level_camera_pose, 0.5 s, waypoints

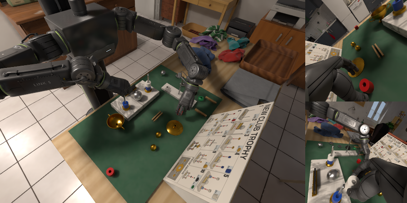R -115 462 409, -1 96 29, 100 0 3, 22, tips 13 20 104, 21 55 106, 5 55 105, -8 35 48, -18 35 43. L 165 597 415, 0 100 0, 45 0 89, 54, tips 12 -5 105, 20 -72 106, 5 -72 105, -8 -34 55, -18 -33 50. Base. Camera 657, 2 79 61, 100 -3 0
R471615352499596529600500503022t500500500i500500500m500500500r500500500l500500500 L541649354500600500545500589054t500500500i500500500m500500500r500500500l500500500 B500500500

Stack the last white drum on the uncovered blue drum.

R470615356498596529600500506007t502516496i498492498m500494498r500499501l501499501 Lm500501500
